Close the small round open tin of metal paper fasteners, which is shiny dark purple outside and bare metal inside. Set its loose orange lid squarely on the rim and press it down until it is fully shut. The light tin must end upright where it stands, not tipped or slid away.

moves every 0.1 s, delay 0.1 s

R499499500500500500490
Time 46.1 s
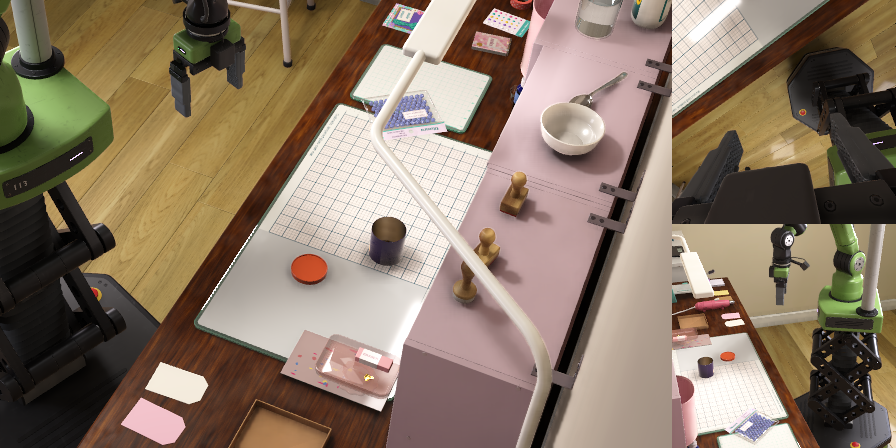C547 R467793585500600500428500430094e411701585

R501503498499499499500
R506508494499498497500
R514518489497496495500
R521528483496493493500
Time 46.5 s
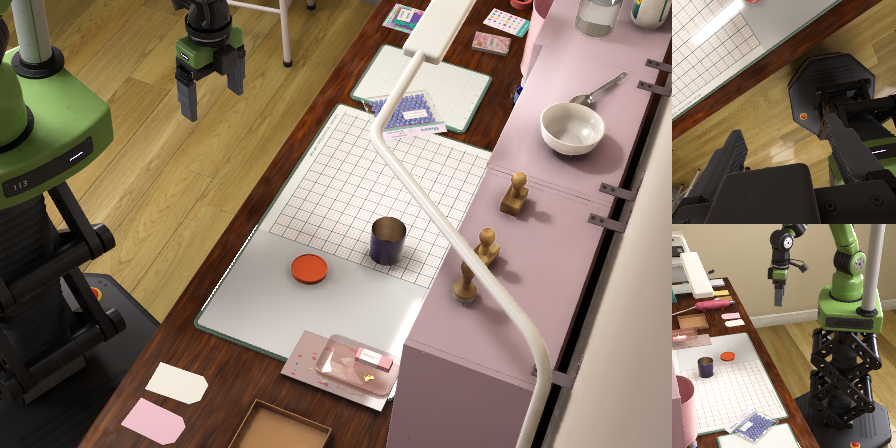C547 R469795583502600499429501429084e412701585

R526535480495491491500
R529537478494491490500
R529537477494491490500
R529537478494491490500
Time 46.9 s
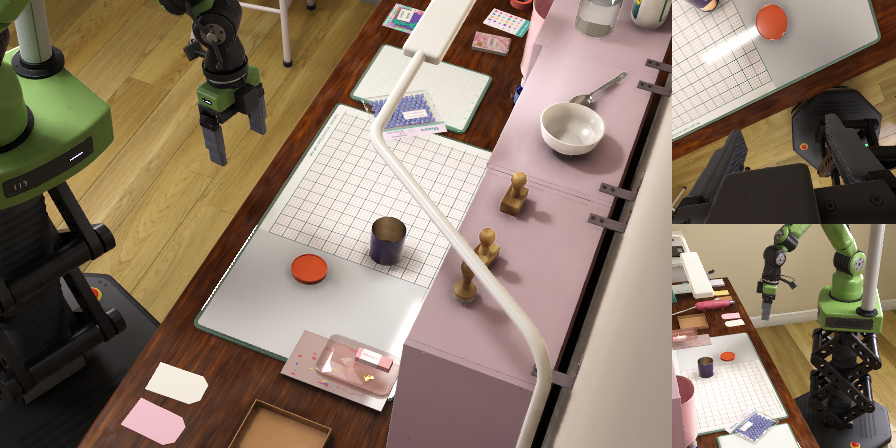C547 R481811574515599492439502420084e423708585

R529537478494491489500
R530537478494491489500
R530536478494491490500
R529537478494491490500
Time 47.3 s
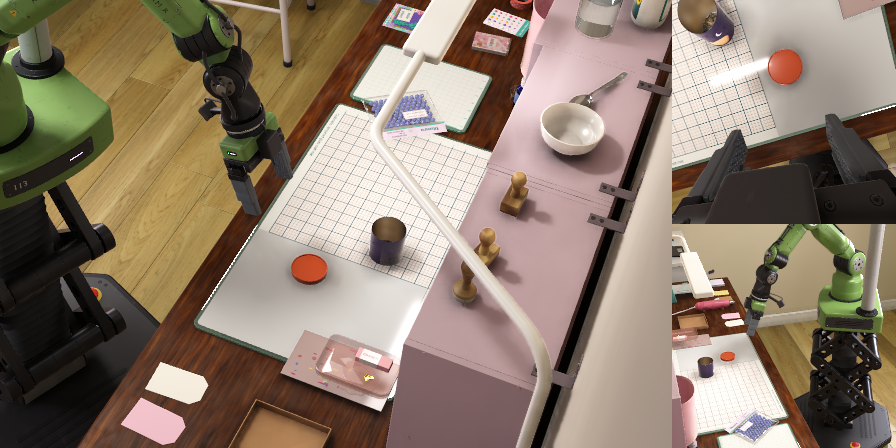C547 R494828564530594486451502413084e435719582

R527534480495491490500
R523529483495492491500
R518521487496494493500
R512514491498496495500
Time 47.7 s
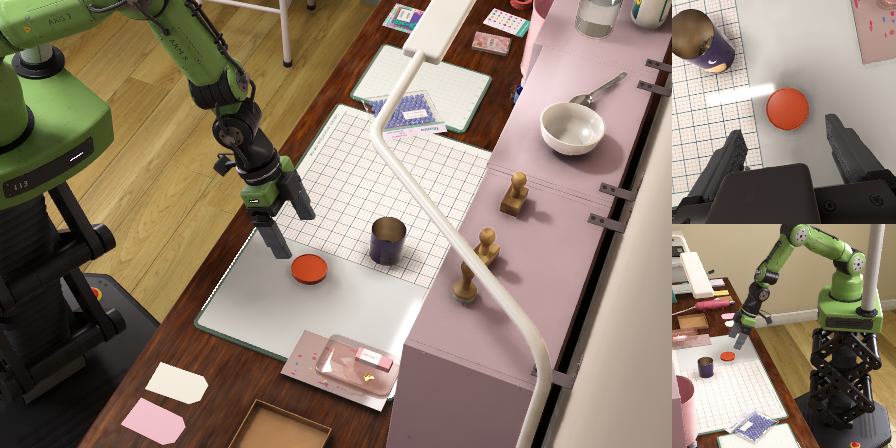C547 R505842555543589483462500407084e445733577

R506507495499498497500
hold
hold
hold
hold
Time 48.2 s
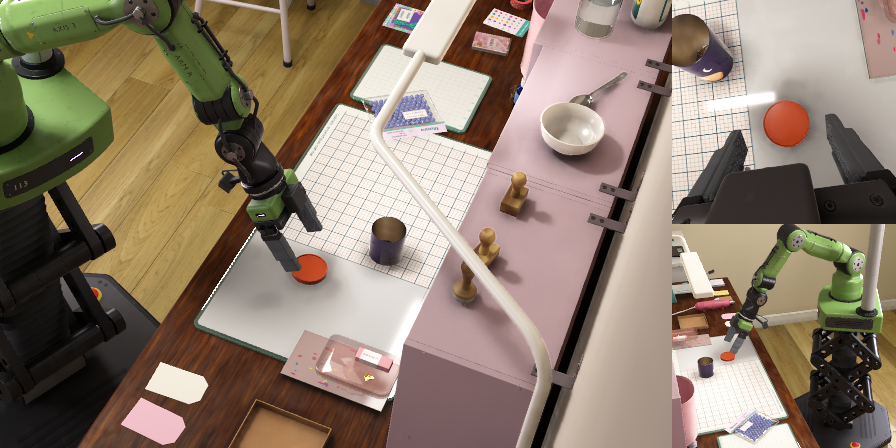C547 R507845554546587483465500406084e448738576

hold
R498497500
hold
hold
R499500500
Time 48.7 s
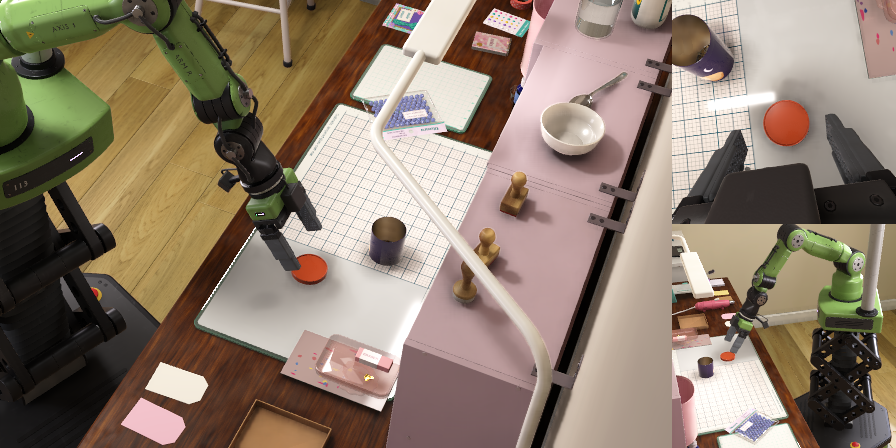C547 R507845554546587483465500406084e448738576

R502506499
R505513498
R506518497
R506519497
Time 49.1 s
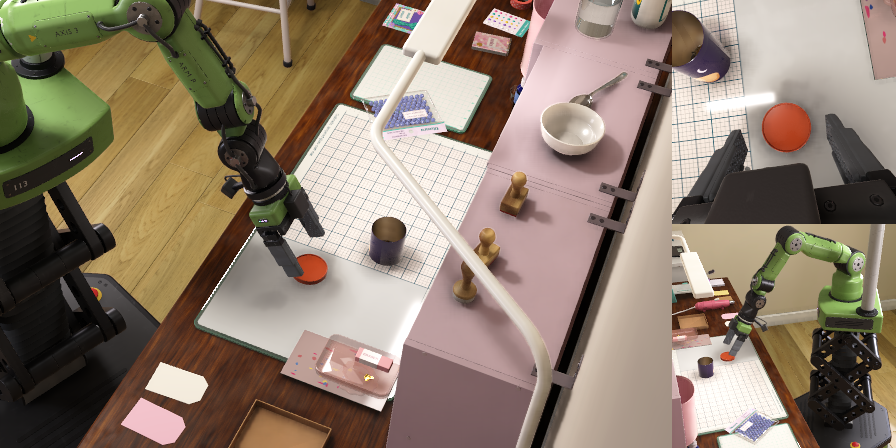C547 R509849553546587483465500406084e449741575

R505514498
R503508499
R501503499
hold
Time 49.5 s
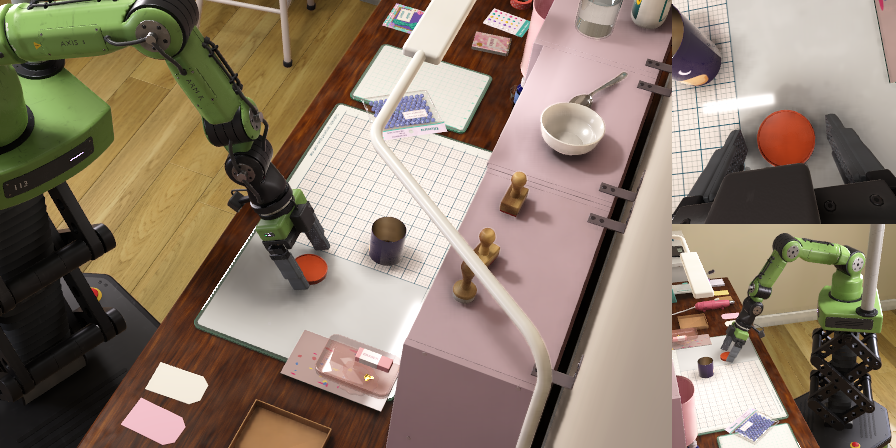C547 R511855552546587483465500406084e452748574

hold
R498498500500500499460
R499498500500500499460
R499498500500500500460
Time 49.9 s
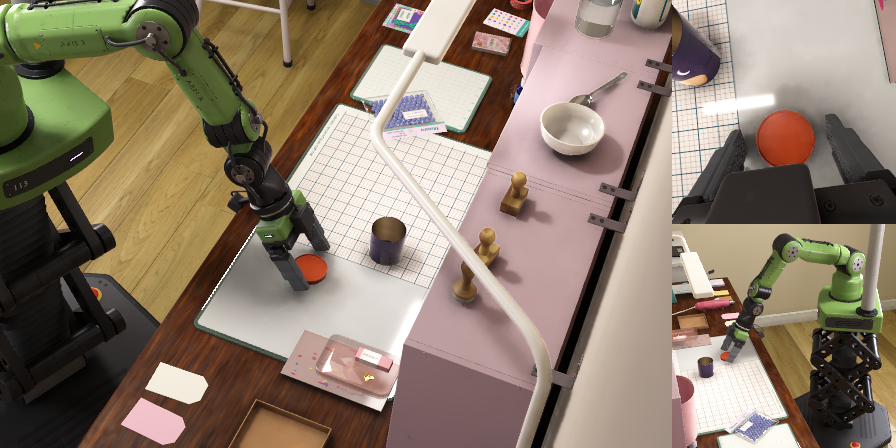C547 R511855552547587483465500406084e452748574

hold
hold
R499499500500500500460
R499499500500500500490
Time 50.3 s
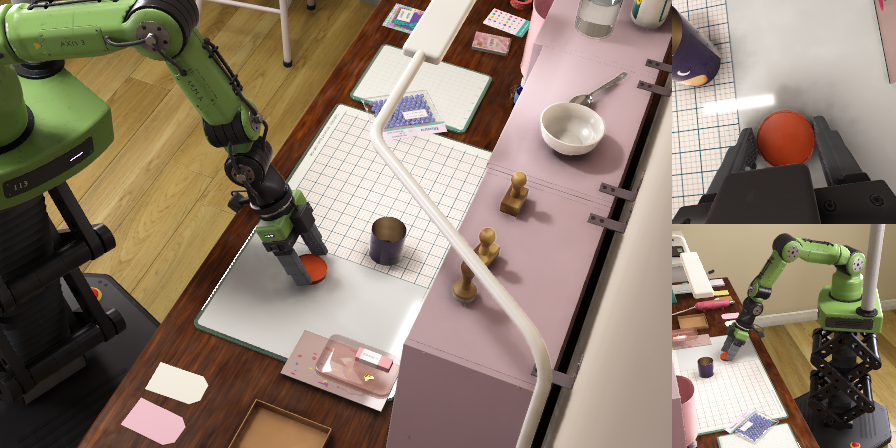C547 R511855552546587483465500406060e452748574

R499499500500500500490
R499499500500500500490
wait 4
R500491501499500499500
R502482501499500497500
R506469502499500496500
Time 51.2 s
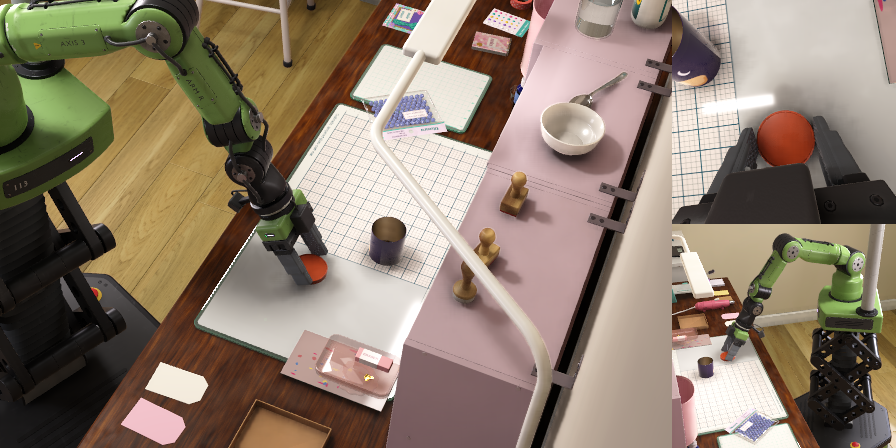C547 R511854552547587482465500406060e452747574

R511460505499500495500
R522459510498500494500
R532466513498500494500
R540478516498500494500
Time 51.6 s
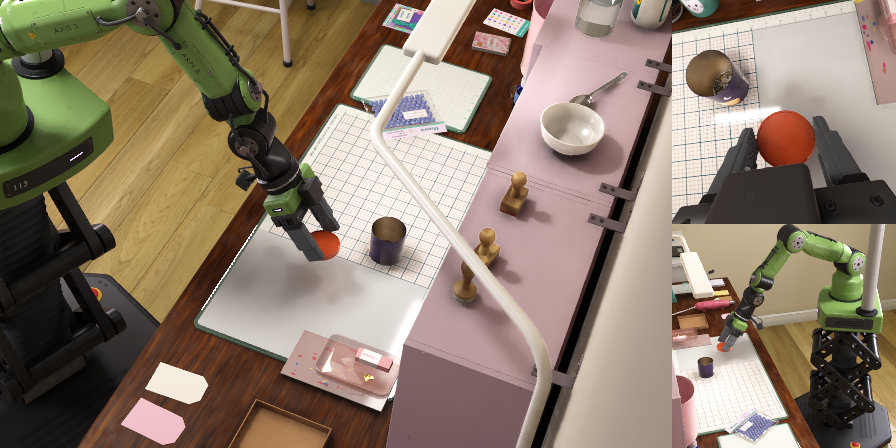C547 R517839554553583480465500406060e448739577

R543487518498500493500
R539494517498500494500
R533496514498500495500
R523497510498500496500
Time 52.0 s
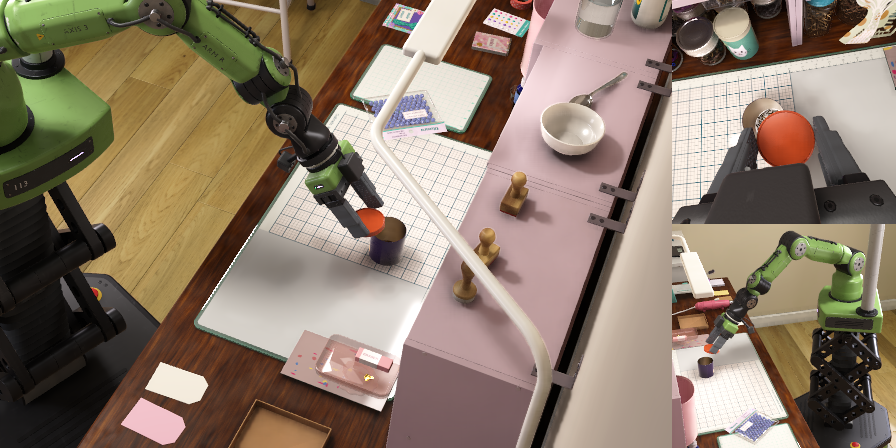C547 R535833561559578478465500406060e452745583

R513498507499500497500
R505498503
hold
hold
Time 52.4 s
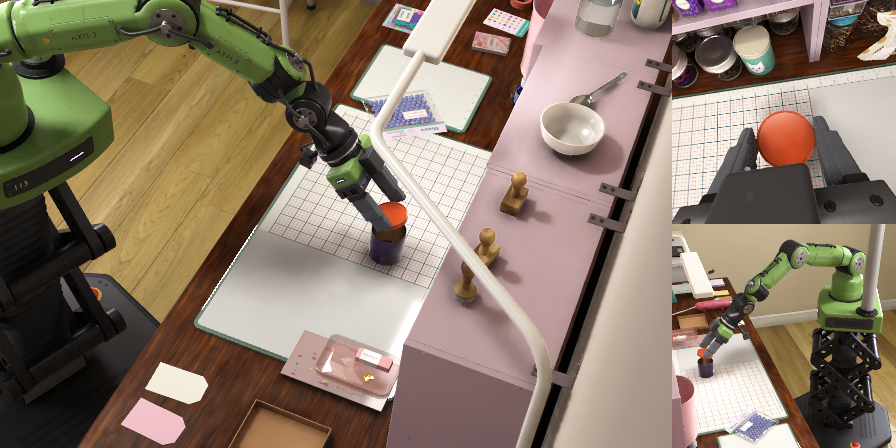C547 R543833564562575476465500406060e454751585

hold
R498504501
R497509501500500501500
R498511501
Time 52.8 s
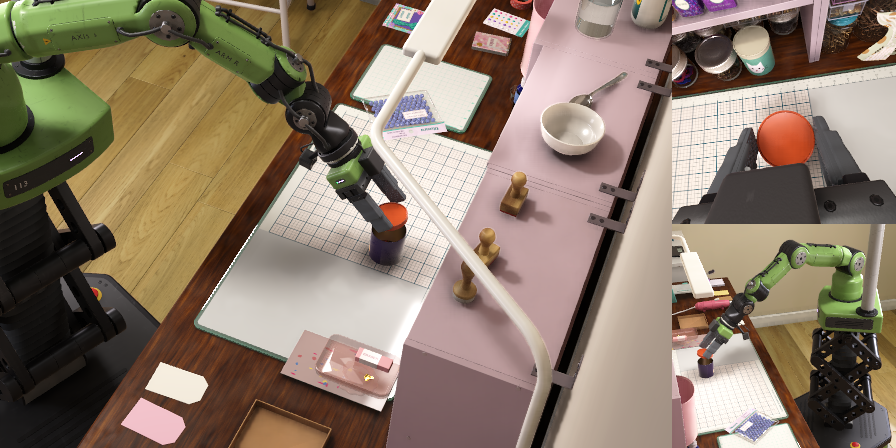C547 R543834564562575476465500406060e454751585

R499509500
R499506500
R499504500
R500501500
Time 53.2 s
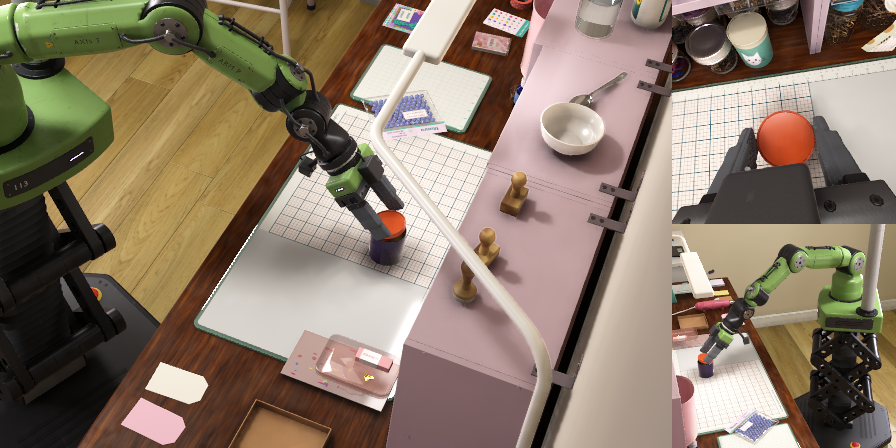C547 R543838564561575477465500406060e455755585

R501500499
R501499499
R501499499501500501500
R501499499502500504500
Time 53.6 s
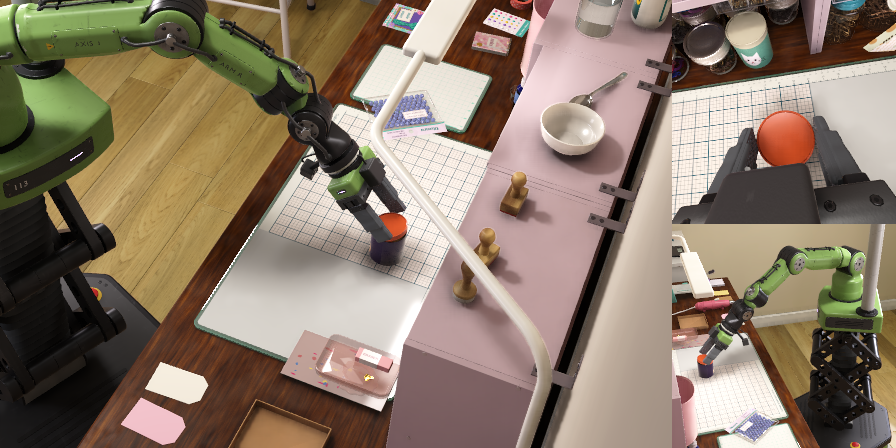C547 R543839564561575477465500406060e455756585

R500500499503499507500
R500500500503499509500
R500501500503500509500
R500501500503500508500
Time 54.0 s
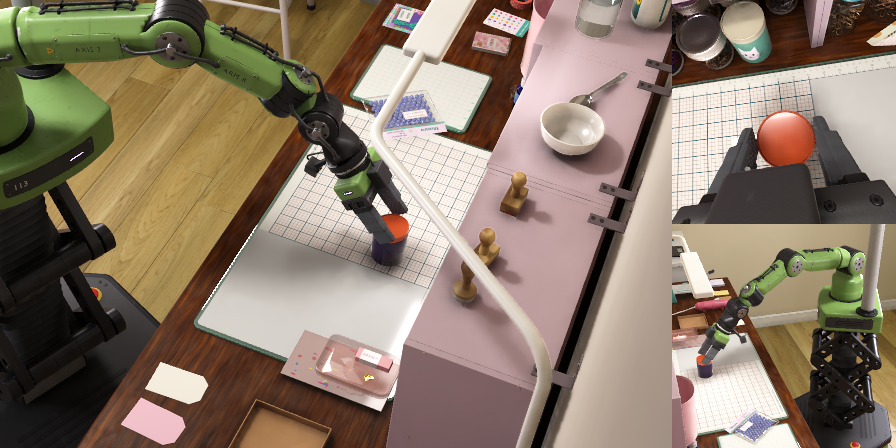C547 R544840563554582480465500406060e456760583

R499501500502500507500
R498500500501500504500
R497500500
hold
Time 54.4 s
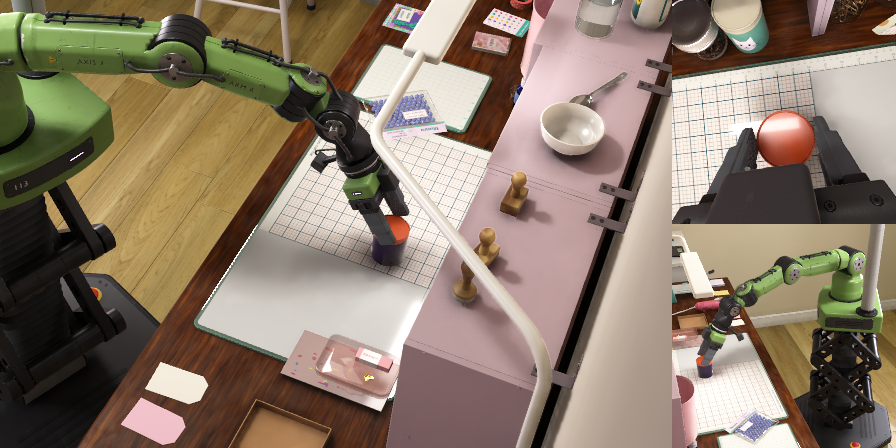C547 R545841563546587483465500406060e456767581

R498499500
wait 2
R498501500
R498503500
R498504500
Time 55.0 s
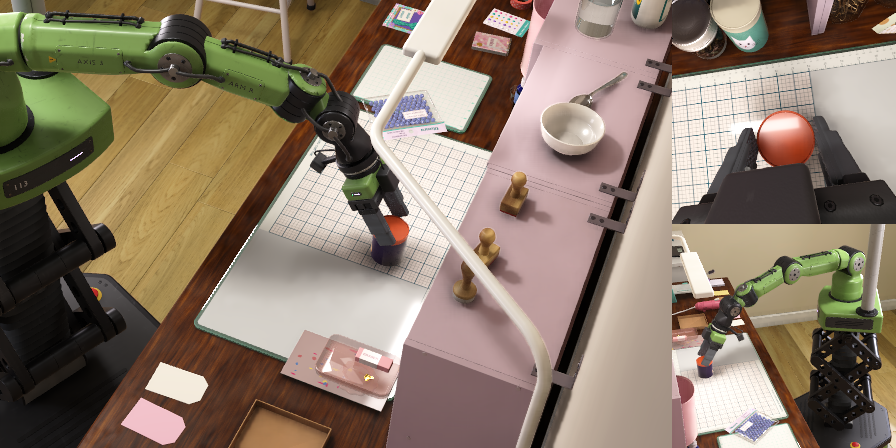C547 R544841563546587483465500406060e456767581

R498506500
R498508500
R497510500
R497511500
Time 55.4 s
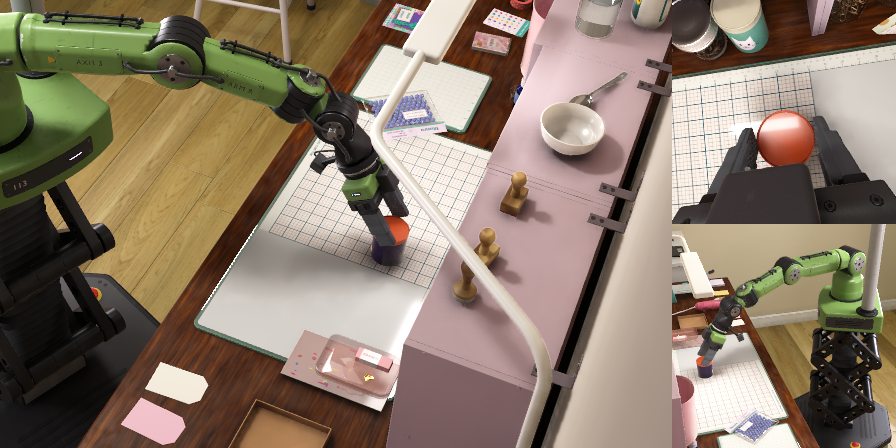C547 R544841563547587483465500406060e457768581

R497512500
hold
R497513500
hold
hold
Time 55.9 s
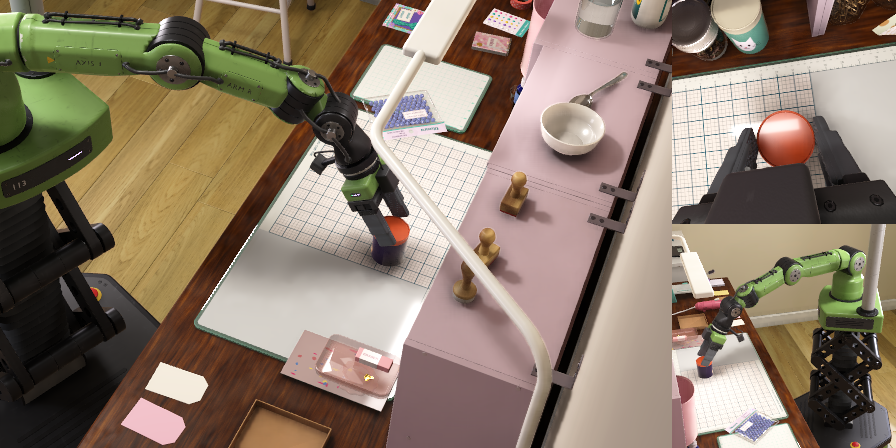C547 R545841563547586482465500406060e457768581

R496506500
R496500500501500502524
R497499500
R497499500
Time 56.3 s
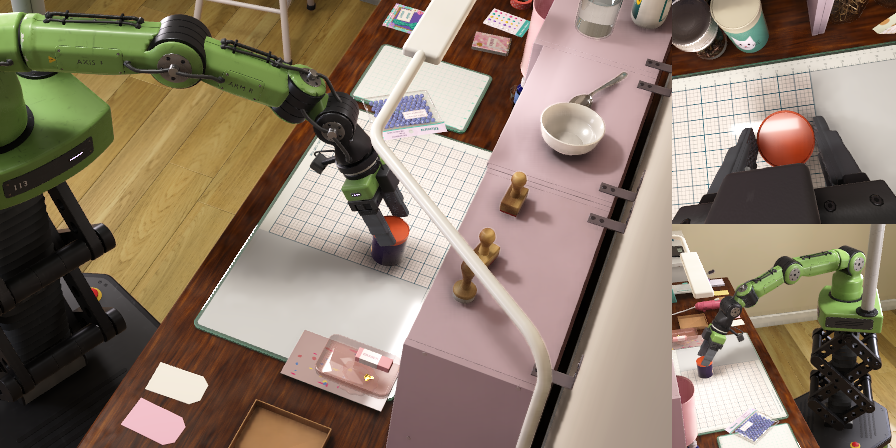C547 R544841563546587483465500406060e456767581

hold
hold
hold
R498497500
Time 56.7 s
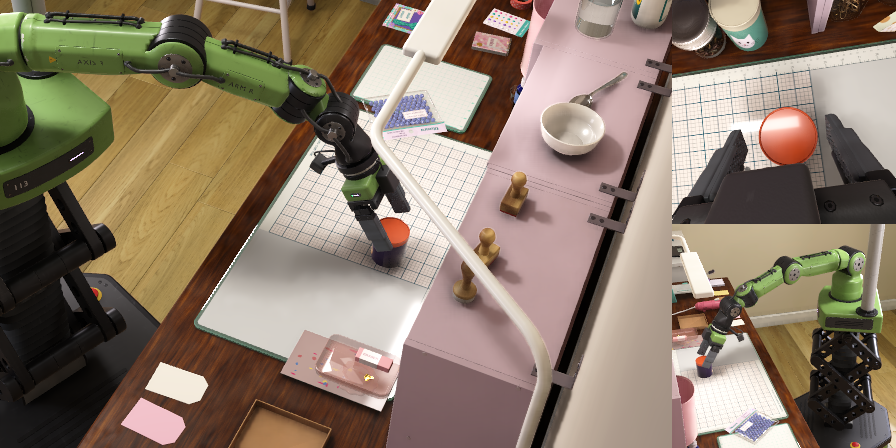C547 R544842563546587483465500406084e456767581

R498491500
R497484501
R487476504
R476471508
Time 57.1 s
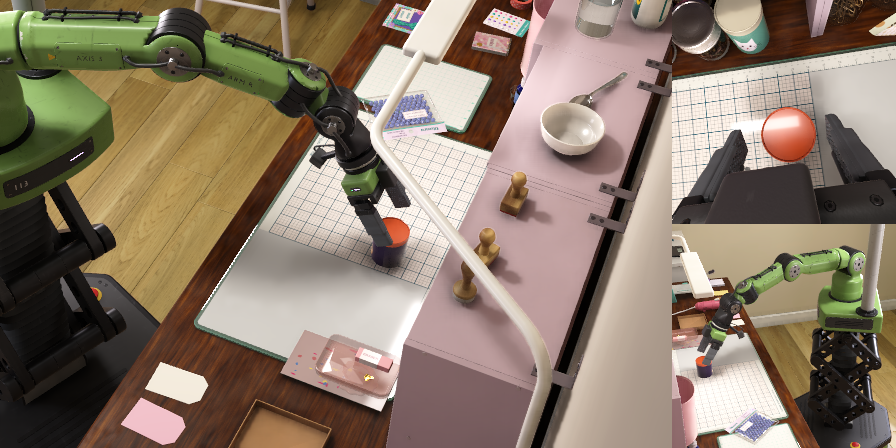C547 R543838564546587483465500406084e456764581

R469475510
R468483510
R474490508
R483494505
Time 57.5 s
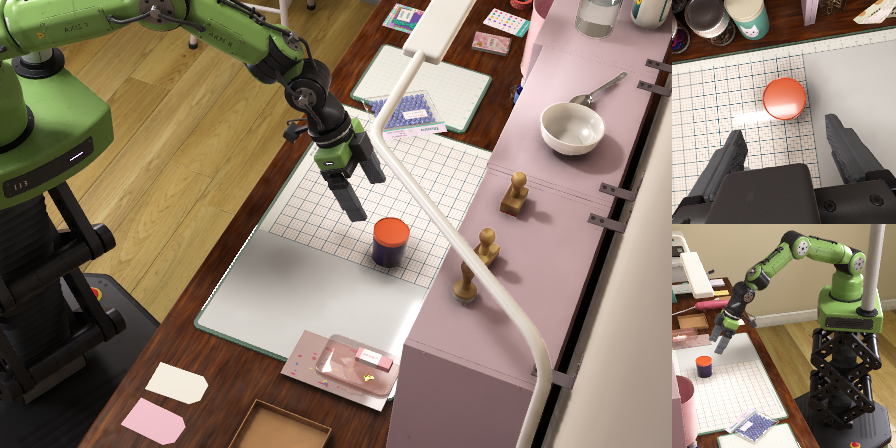C547 R532829568546587483465500406084e451743584

R492497502
hold
R498499500
R498499500
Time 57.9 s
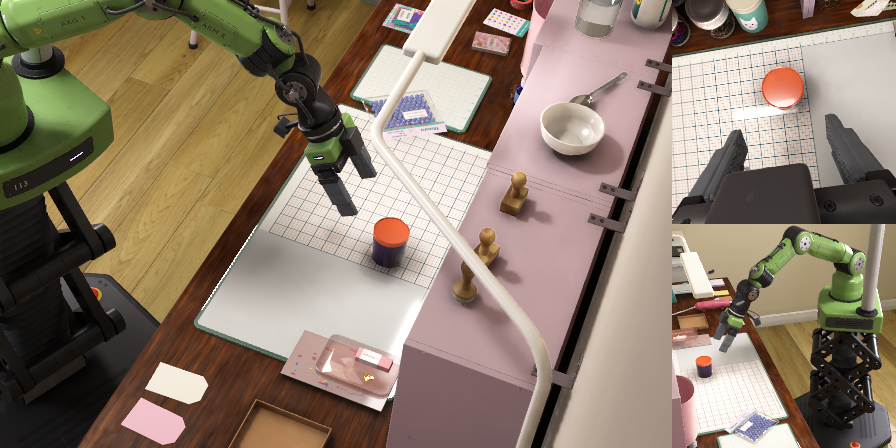C547 R529828569546587483465500406084e449739585

hold
hold
hold
hold
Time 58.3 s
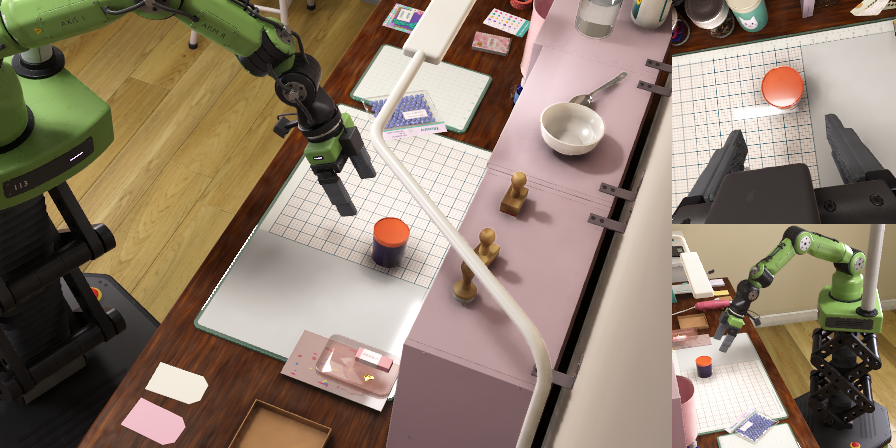C547 R529828569546587483465500406084e449738585

hold
hold
hold
hold
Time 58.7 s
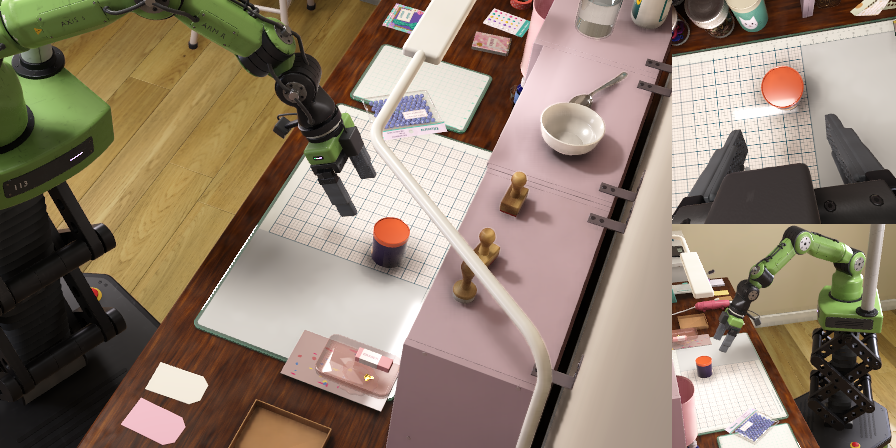C547 R529828569546587483465500406084e449738585

done
